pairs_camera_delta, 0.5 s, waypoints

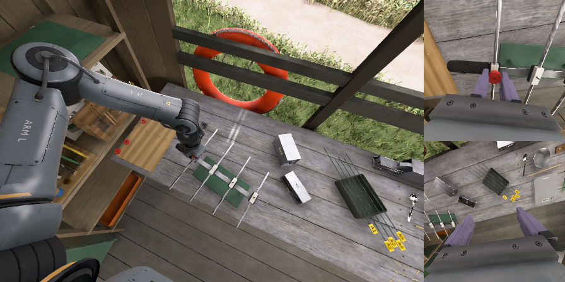R 633 71 311, 0 43 91, 87 45 -21, 94. L -74 61 717, 0 44 90, 74 60 -30, 27. Base. Camera 798, 0 -44 -90

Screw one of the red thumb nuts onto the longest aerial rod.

R: position x=+0 y=+0 z=+0 | L: position x=-1 y=+0 z=+1 rotation rx=+0.0 ry=+27.1 rz=+55.4 grip=-27 | base forward=+0 left=+0 turn_left=+0.0
